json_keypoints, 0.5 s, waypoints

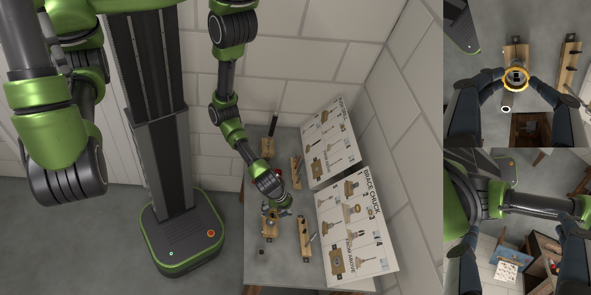R 212 -266 1704, 0 0 -100, 100 0 0, 126, tips 0 -75 146, 12 74 147, -12 74 147. L 444 264 929, -4 0 -100, 67 75 -3, 38, tips 0 27 144, 12 -28 146, -12 -29 146. Camera 796 -236 2034, -53 34 -78, 49 87 4
{"right": {"points": [212.5, -266.1, 1824.5, 139.3, -266.0, 1704.5, 285.4, -266.0, 1704.4], "thumb": [0.0, -74.8, 145.6], "index": [11.5, 73.6, 146.7], "middle": [-11.5, 73.6, 146.7]}, "left": {"points": [448.4, 264.2, 1049.1, 463.6, 285.7, 928.5, 424.7, 242.1, 930.0], "thumb": [0.0, 27.2, 144.2], "index": [11.5, -27.9, 146.4], "middle": [-11.5, -28.8, 146.5]}}

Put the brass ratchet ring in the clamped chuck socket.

{"right": {"points": [212.7, -266.2, 1824.4, 139.5, -266.0, 1704.5, 285.6, -266.2, 1704.3]}, "left": {"points": [449.7, 263.8, 1035.6, 458.4, 280.0, 915.1, 429.5, 247.6, 916.5], "thumb": [0.0, 1.9, 135.1], "index": [11.5, -6.1, 139.5], "middle": [-11.5, -6.9, 139.6]}}
